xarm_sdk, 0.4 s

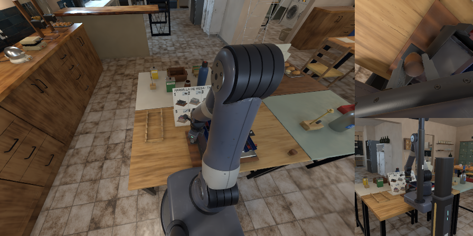R 347 -5 144, 1 0 -100, 80 -60 1, 34. Base. Head -8 52. Camera 15 143 793, 61 -9 -79, -14 -99 0
arm.set_servo_cartesian([347.3, -5.4, 143.7, 179.7, -0.4, 53.0])
arm.set_gripper_position(265)
base.move(0.0, 0.0, 0.0)
head.move(-7.9, 52.0)

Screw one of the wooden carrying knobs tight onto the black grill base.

arm.set_servo_cartesian([346.8, -4.9, 143.4, 180.2, -0.4, -2.5])
arm.set_gripper_position(0)
base.move(-0.1, -0.1, 0.0)
head.move(-7.9, 52.1)
